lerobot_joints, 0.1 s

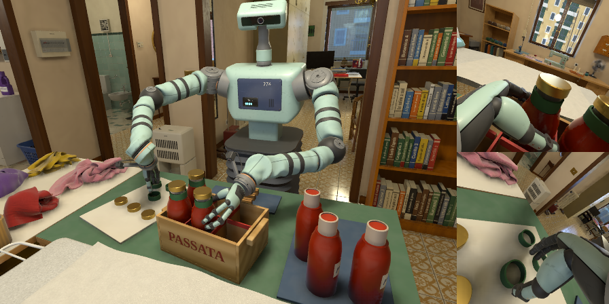R joints 79 45 -91 63 -123 129 -35, 483 -287 63, 0 1 -100, -93 -37 0, 55, tips 12 6 104, 18 73 105, 3 73 106. L joints 50 24 -42 75 14 -40 130, 675 35 136, 46 -77 -44, -86 -51 -1, 76, tips 13 5 104, 17 -81 107, 2 -85 106. Torso joints 282. Base. Camera 1214 334 534, -86 -37 -36, -38 92 -3
{"right_j1.pos": 79.2, "right_j2.pos": 44.9, "right_j3.pos": -90.9, "right_j4.pos": 63.1, "right_j5.pos": -122.9, "right_j6.pos": 128.8, "right_j7.pos": -35.3, "right_grip.pos": 68, "right_thumb_x.pos": 12.0, "right_thumb_y.pos": 5.8, "right_thumb_z.pos": 104.2, "right_index_x.pos": 17.6, "right_index_y.pos": 72.6, "right_index_z.pos": 105.5, "right_middle_x.pos": 3.2, "right_middle_y.pos": 73.2, "right_middle_z.pos": 105.7, "left_j1.pos": 50.3, "left_j2.pos": 24.2, "left_j3.pos": -42.3, "left_j4.pos": 75.2, "left_j5.pos": 14.1, "left_j6.pos": -40.2, "left_j7.pos": 130.5, "left_grip.pos": 94, "left_thumb_x.pos": 12.5, "left_thumb_y.pos": 5.1, "left_thumb_z.pos": 104.4, "left_index_x.pos": 17.0, "left_index_y.pos": -81.1, "left_index_z.pos": 106.6, "left_middle_x.pos": 2.5, "left_middle_y.pos": -85.3, "left_middle_z.pos": 105.6, "t1.pos": 281.9, "forward.pos": 0.0, "left.pos": 0.0, "turn_left.pos": 0.0}

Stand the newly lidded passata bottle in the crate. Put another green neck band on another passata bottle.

{"right_j1.pos": 79.2, "right_j2.pos": 44.9, "right_j3.pos": -90.8, "right_j4.pos": 63.2, "right_j5.pos": -122.9, "right_j6.pos": 128.8, "right_j7.pos": -35.3, "right_grip.pos": 67, "right_thumb_x.pos": 12.2, "right_thumb_y.pos": 5.9, "right_thumb_z.pos": 104.2, "right_index_x.pos": 17.6, "right_index_y.pos": 72.4, "right_index_z.pos": 105.5, "right_middle_x.pos": 3.2, "right_middle_y.pos": 73.0, "right_middle_z.pos": 105.7, "left_j1.pos": 50.1, "left_j2.pos": 24.7, "left_j3.pos": -42.2, "left_j4.pos": 76.0, "left_j5.pos": 14.6, "left_j6.pos": -40.6, "left_j7.pos": 130.4, "left_grip.pos": 100, "left_thumb_x.pos": 12.3, "left_thumb_y.pos": 6.1, "left_thumb_z.pos": 104.5, "left_index_x.pos": 17.6, "left_index_y.pos": -87.8, "left_index_z.pos": 104.8, "left_middle_x.pos": 3.6, "left_middle_y.pos": -84.4, "left_middle_z.pos": 105.6, "t1.pos": 281.9, "forward.pos": 0.1, "left.pos": 0.2, "turn_left.pos": 0.0}
